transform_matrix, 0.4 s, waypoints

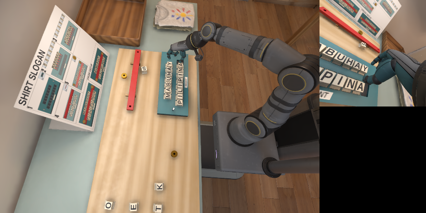R 419 -283 97, 1 4 -100, 96 -29 0, 25, tips 13 13 104, 13 66 105, 5 36 62. Base. Camera 500 223 739, -4 -38 -93, -100 -7 7
matrix: 0.287 0.958 0.012 0.419 0.957 -0.288 0.040 -0.283 0.041 0.000 -0.999 0.097; gripper: 0.025; thumb: 0.013 0.013 0.104; index: 0.013 0.066 0.105; middle: 0.005 0.036 0.062
base: 0.000 0.000 0.000

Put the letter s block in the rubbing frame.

matrix: 0.824 0.553 0.125 0.512 0.546 -0.833 0.088 -0.272 0.153 -0.004 -0.988 0.081; gripper: 0.026; index: 0.013 0.065 0.105; middle: 0.006 0.036 0.063
